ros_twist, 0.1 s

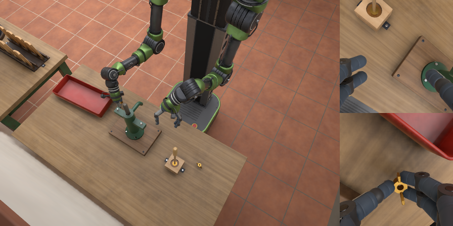R 518 -248 853, -4 -4 -100, -71 -71 6, 6, tips 0 -10 145, 12 12 146, -12 14 146. L 543 120 1043, 40 5 -92, 52 -83 19, 76, tips 0 47 145, 12 -46 146, -12 -46 147. Base. Camera 930 396 2101, -37 -25 -89, -54 84 -1

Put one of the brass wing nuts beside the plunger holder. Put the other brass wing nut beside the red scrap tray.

right_twist: {linear: {x: 0.005, y: 0.001, z: -0.038}, angular: {x: 0.00, y: 0.00, z: 0.00}}
right_gripper: {position: 0.000}
right_thumb: {thumb_x: 0.000, thumb_y: -0.017, thumb_z: 0.018}
right_index: {index_x: 0.000, index_y: 0.022, index_z: 0.007}
right_middle: {middle_x: 0.000, middle_y: 0.016, middle_z: 0.008}
left_twist: {linear: {x: -0.010, y: -0.015, z: 0.036}, angular: {x: -0.05, y: -0.27, z: 0.01}}
left_gripper: {position: 0.076}
left_thumb: {thumb_x: 0.000, thumb_y: 0.000, thumb_z: 0.000}
left_index: {index_x: 0.000, index_y: 0.000, index_z: 0.000}
left_middle: {middle_x: 0.000, middle_y: 0.000, middle_z: 0.000}
cmd_vel: {linear: {x: 0.000, y: 0.000}, angular: {z: 0.00}}
